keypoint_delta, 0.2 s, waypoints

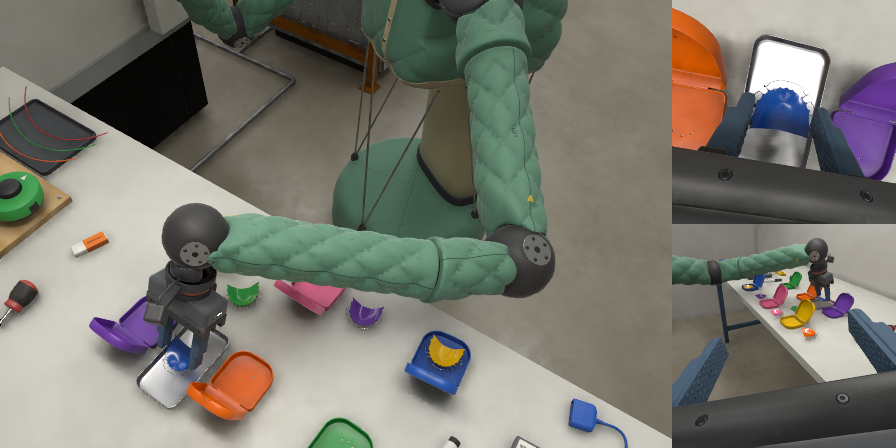R -323 622 1078, 41 7 -91, -86 -29 -41, 110. L -229 820 402, -23 91 -34, -83 0 56, 52. Camera 867, 1 79 62, 100 -1 0

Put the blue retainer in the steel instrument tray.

R500500500500500500500500500 L500510500503499498495499502
